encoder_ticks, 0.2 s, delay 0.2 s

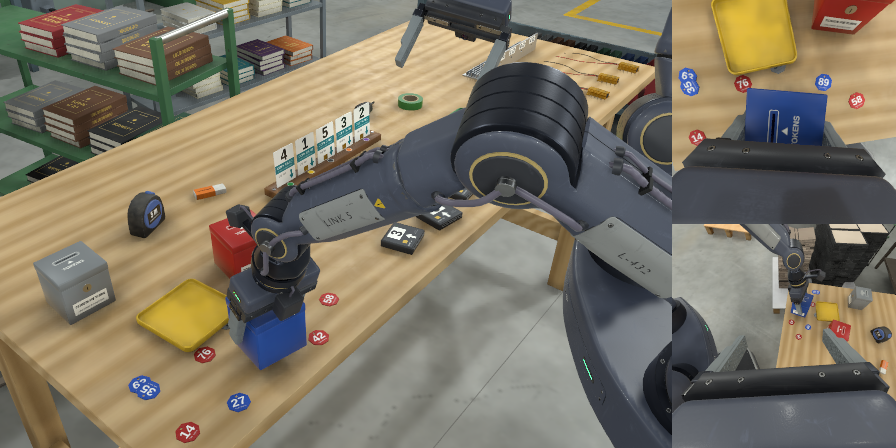R joints 13 -10 -6 113 33 66 77, 378 -223 351, 38 67 -64, 91 -41 11, 110. L joints -15 60 1 75 -15 34 157, 608 -5 60, 23 -26 -94, -74 -67 0, 80. Torso joints 524. Camera 454 663 700, 6 -82 -57, -100 -8 0
2201,1933,1984,3330,2423,2801,2922,110,1875,2734,2055,2903,1875,2431,3834,80,524

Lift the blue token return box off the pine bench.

2201,1932,1984,3331,2424,2802,2922,110,1881,2757,2050,2902,1875,2408,3829,72,524
